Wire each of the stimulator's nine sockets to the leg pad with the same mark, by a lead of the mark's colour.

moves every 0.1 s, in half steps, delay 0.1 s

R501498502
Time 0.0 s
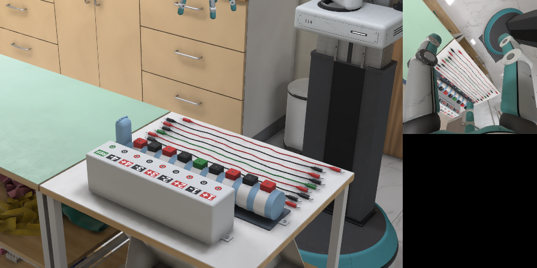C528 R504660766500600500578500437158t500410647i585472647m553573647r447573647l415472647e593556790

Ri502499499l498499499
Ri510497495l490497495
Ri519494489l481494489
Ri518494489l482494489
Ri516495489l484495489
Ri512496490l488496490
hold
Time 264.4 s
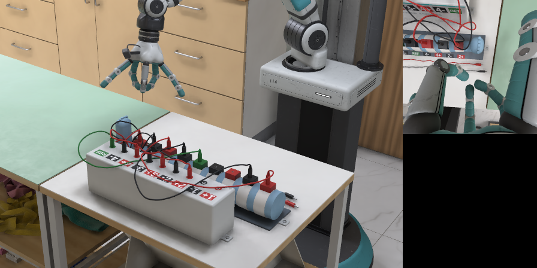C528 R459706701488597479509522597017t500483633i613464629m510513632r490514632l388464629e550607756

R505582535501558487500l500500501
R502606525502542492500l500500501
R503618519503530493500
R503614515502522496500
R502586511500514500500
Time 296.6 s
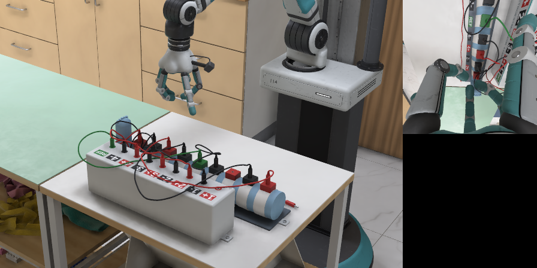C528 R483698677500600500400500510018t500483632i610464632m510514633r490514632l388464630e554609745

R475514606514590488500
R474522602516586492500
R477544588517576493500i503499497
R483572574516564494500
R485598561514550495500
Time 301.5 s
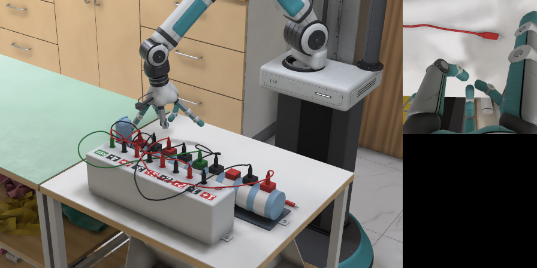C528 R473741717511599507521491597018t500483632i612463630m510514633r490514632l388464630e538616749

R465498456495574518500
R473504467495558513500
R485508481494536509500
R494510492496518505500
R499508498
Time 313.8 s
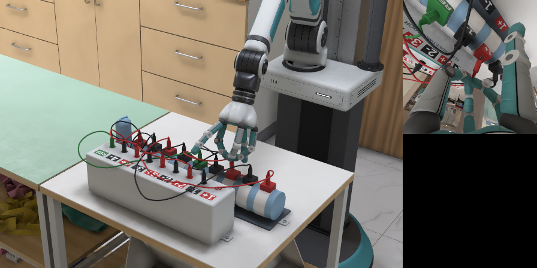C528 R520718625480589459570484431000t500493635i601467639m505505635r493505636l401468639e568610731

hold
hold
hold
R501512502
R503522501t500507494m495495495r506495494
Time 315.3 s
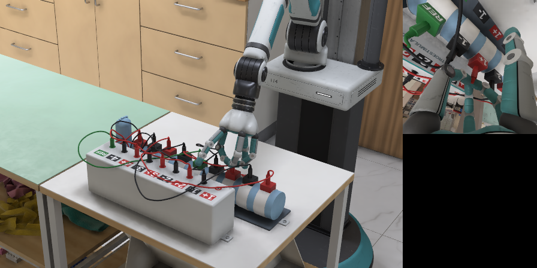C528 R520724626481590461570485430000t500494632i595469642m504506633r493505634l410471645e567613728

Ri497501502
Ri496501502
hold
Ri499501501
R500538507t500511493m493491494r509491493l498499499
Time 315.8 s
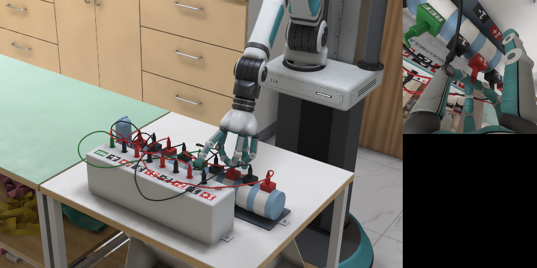C528 R520724626481590461570485430000t500494632i592470644m504506633r493505634l411471645e567613728

R500528507t500517485i502500499m489485487r513486485l496499498
R502516506t500520481i502499498m487482483r515483481
R501504504t500513487i506498496m491488488r511489487l492497496
R501494504t500499495i514495490m500500495r502500494l487496492
R501488504t500489500i518494487m506509499r496509498l487496492
R501486504t500487501m507510500r495510499l488496491
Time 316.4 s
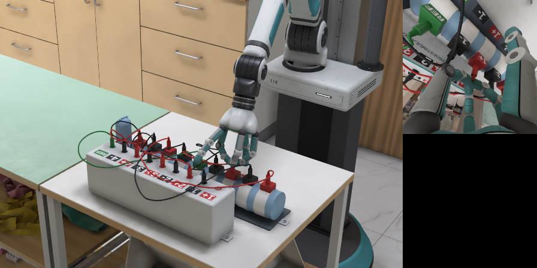C528 R520723626481591462570485430000t500493631i601467639m505506632r493505632l400468639e567612729

R501484504t500487502i509497493m507510501r495511501l489496491
R501484504t500494501m504505501r498505501
R499486503t500499500m501501501
R499482503t500502500
R499470503r500499500
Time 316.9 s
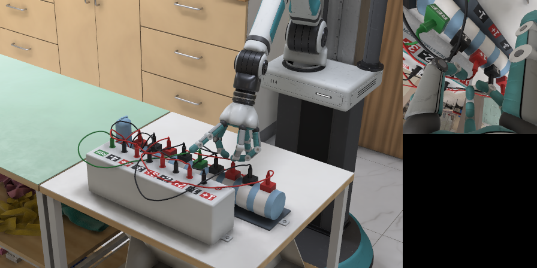C528 R521719626481591462570485430023t500480633i612463630m511516633r489516632l387463629e568611731

R499458503m499499500
R498456504t500501499m499498499
R499458506499504498500t500505497i498501501m497496497r503496498l502501502
R502456518501518490500t500501500i501500499m499499500r501500500l500501500
R505454533502534482500t500504498i499500500m498497498r502497498l502501501
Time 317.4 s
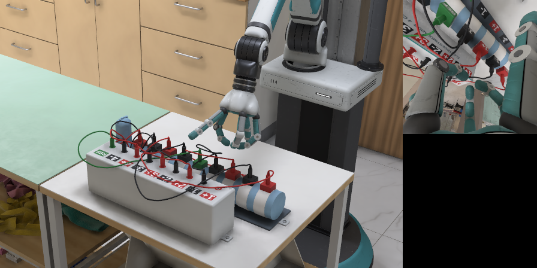C528 R521709627482591462568484428016t500484631i610464632m510513631r490514632l388463630e570608736

R506468552505554475500t500498502i504499496m501501501r500501501l499500499
R508488565508572468500
R509506571510580464500t500498502i504499496
R509520574511584466500r499500501
R510546573513586472500
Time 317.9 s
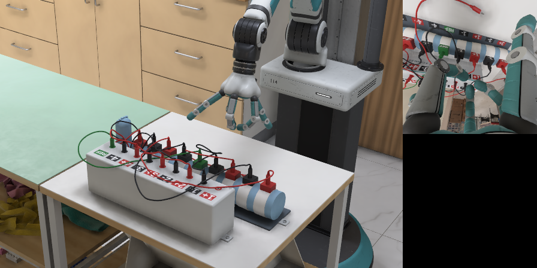C528 R523705643489597477508478403017t500483633i609465633m510513632r491514632l387464629e571604742

R510570573515586476500
R509590571517584479500
R509598564516578484500
R507600550512560489500
R505596535510540493500
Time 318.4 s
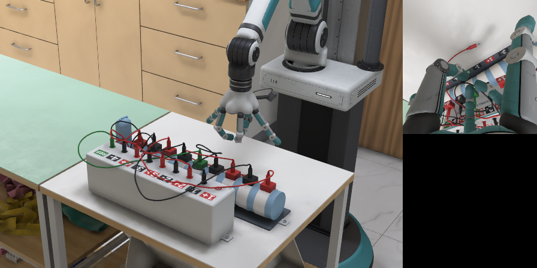C528 R526727661498600496435496424018t500483633i609465633m510513632r490514633l387464629e567608737

R502574518505520497500
R502548506
R499524503
R499510503
R499504503
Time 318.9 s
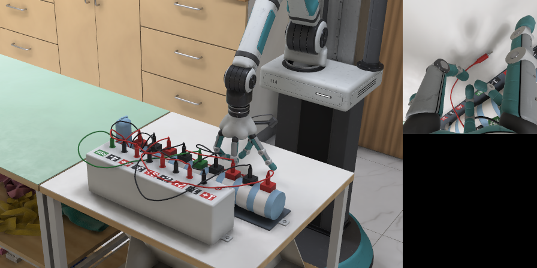C528 R527743665500600500425500433018t500483633i608465633m510513632r490514633l387464629e563612731

R499500503500500500500
hold
hold
hold
R503510501500510500500
R507524500500518500500
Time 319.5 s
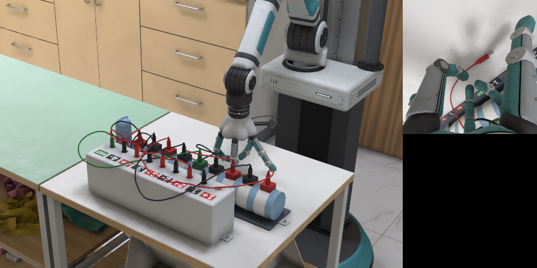C528 R527743665500600500425500434018t500483633i608465633m510513632r490514633l387464629e563612731

R507528500500516500500
R503526501500512500500
R501528502
R499526503
R499520503
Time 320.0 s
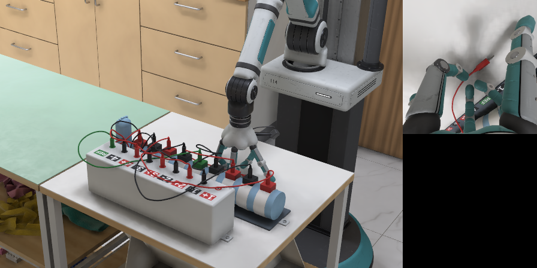C528 R528751664500600500418500443018t500483633i608465633m510513632r490514633l387464629e561616726

R499514503
R499506503
R499502503
hold
Rt500504500m498498501r502497500
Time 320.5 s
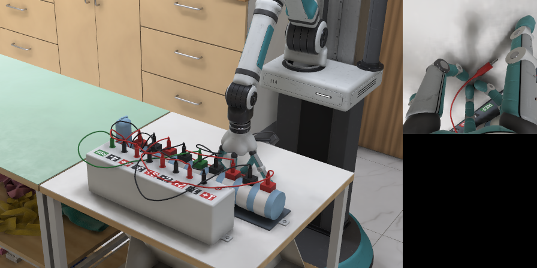C528 R528754664500600500418500443018t500483633i609465633m510513632r490514633l387464629e561617725

Rt500505500m497497501r503496500
Rt500505500m497496500r503496500
Rt500505500m497496500r503496500
Rt500505500m497496500r503496500
Rt500505500m497496500r503496500
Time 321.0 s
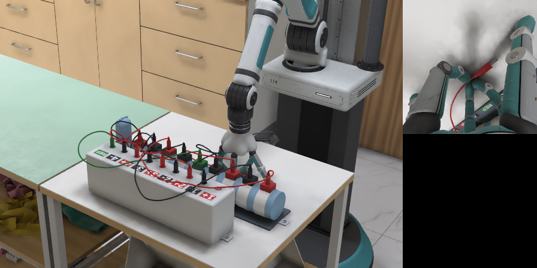C528 R528754664500600500418500443007t500489633i609465633m507510633r493509633l387464629e561617725

Rt500505500m496495500r504496500
Rt500506499m496495501r505495501
Rt500506499m495494501r505495501
Rt500502498m497497498r503498498
Rt500505495m496496496r505496496l501500501
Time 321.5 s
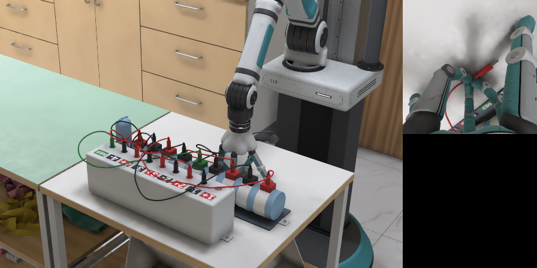C528 R528753664500600500418500443000t500493636i609465633m506506636r494506636l387464629e561616726

Rt500508493i501499499m494494494r506494494l505501505
Rt500509493i497501502m493492494r507493494l506502505
Ri495501504l506502505
R501500504i495502504l506502505
R502492506i496501503l506502505
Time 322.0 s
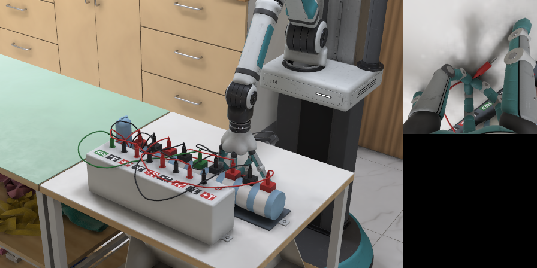C528 R528754664500600500418500443000t500493635i604466637m505506636r494505635l393465634e561616726

R499482506l506502505
R496470508l506502504
R492460510i499500500
R488452515
R488460515l504501502
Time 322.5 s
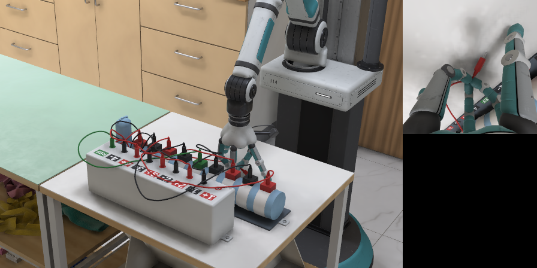C528 R527747666500600500418500443000t500493635i598468641m505505636r494505635l401468641e563612731

R494480509l505502503
Rl506502503
hold
Rl504501502
Rl504501502
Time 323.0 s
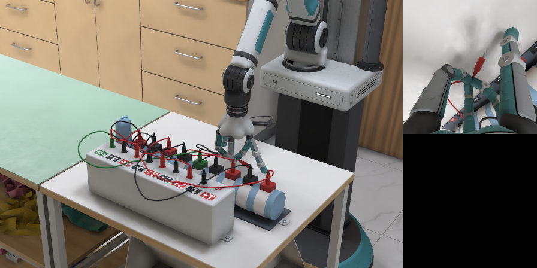C528 R526743667500600500418500443000t500493635i595469643m505505636r494505635l408470644e563611732

R499488503t500508494m494494495r506495495
R499468503m495495495
R496438505498500501500t500507495r506496496l500500499
R488406508498498501500i506498496l498499499
R473384513497492502500i507498495m495496496l496499498
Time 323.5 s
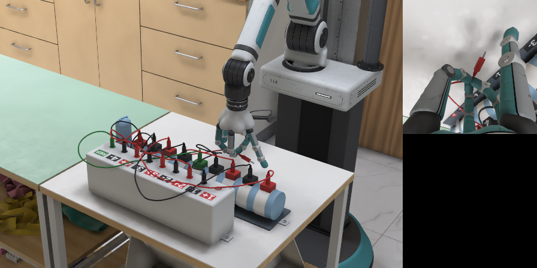C528 R525733667500600500418499443000t500493635i595469643m505505636r494505636l411471645e566607739

R457378522496488505500t500506495i507498495r505496496l495498498
R445380525496486505500i507498495l495498498
R440382526497484507500l496499498
R432388524496482508500m496496496l497499498
R421398522494478509500i505498496l498499498
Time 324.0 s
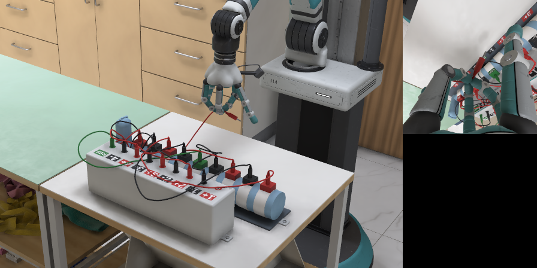C528 R511701672495600495426493433000t500493635i600467640m505505636r494505636l404469642e571601753

R405416516493474512500l498499498
R390436512493472514500l498499499
R383450502494470516500i504499497
R384456489494468516500l499500499
R409468462493468519500
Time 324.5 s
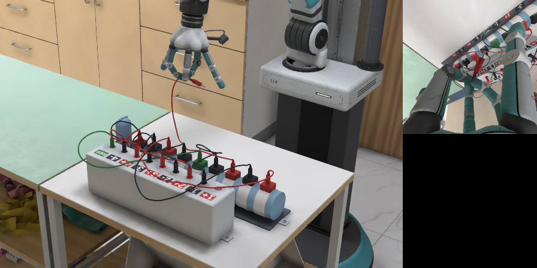C528 R483681674486598486448481417000t500493635i602467639m505505636r494505636l401468640e562603752

R450486430495468521500
R497500403495468521500
R535510387496466522500l499500500
R559516383496466522500
R568518382496468522500
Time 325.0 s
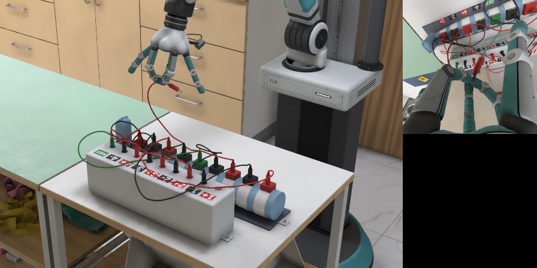C528 R477680650474594476481471406000t500493635i603466638m505505636r494505636l401468639e560608741

R567518385496470522500
R564518384497470524500
R562518384498468526500
R558518382500468524500
R553522385498472523500
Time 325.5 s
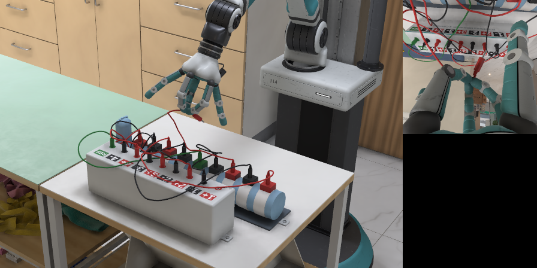C528 R494685617463586466516470406000t500492635i603466638m505505636r494505636l401468640e564615726

R546532397500476522500
R534552422500480517500
R519578453498488511500
R508582480499494506500
R502564496
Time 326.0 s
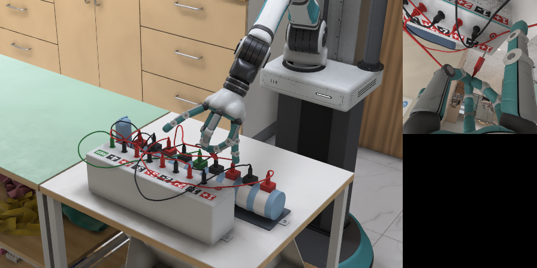C528 R504701595456580459537475411000t500492636i603466638m505506636r494505636l401468640e565626713

R499538503
R499520506
hold
R499500503
hold
